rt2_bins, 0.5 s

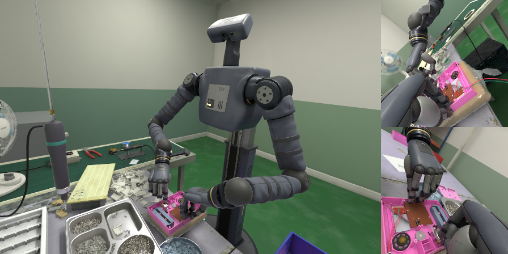R 416 70 58, 13 31 -94, 59 74 32, 0, tips 21 44 80, 17 47 124, 6 43 74, -10 40 66, -22 38 60. L 371 174 54, 18 -22 -96, -10 96 -25, 0, tips 15 -39 125, 21 -51 126, 4 -51 126, -13 -47 121, -28 -49 109. Camera 701 551 497, -60 -75 -26, -79 61 6

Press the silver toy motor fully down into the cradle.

0 128 128 116 128 128 128 255 128 128 128 128 128 128 128 128 128 128 128 128 128 128 128 128 128 128 128 128 128 255 128 128 128 128 128 128 128 128 128 128 128 128 128 128 128
